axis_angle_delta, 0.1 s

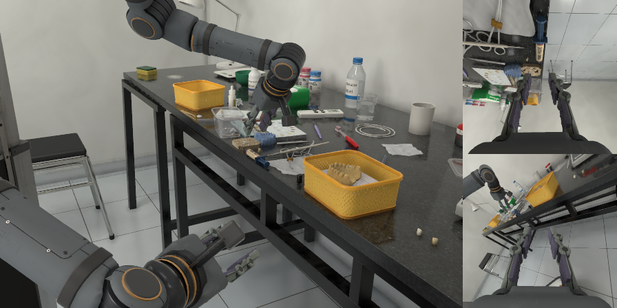R 391 -4 84, 20 96 -22, 71 -29 -64, 34. L 267 529 94, -42 42 -80, -69 -73 -2, 34. Camera 566 -538 440, -30 88 -36, 95 32 -1

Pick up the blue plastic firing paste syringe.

right position: -0.1 1.7 -1.5; rotation: 0.38 -0.21 -0.90 10.5
left position: -0.4 0.5 -1.0; rotation: 0.37 0.62 -0.69 5.1
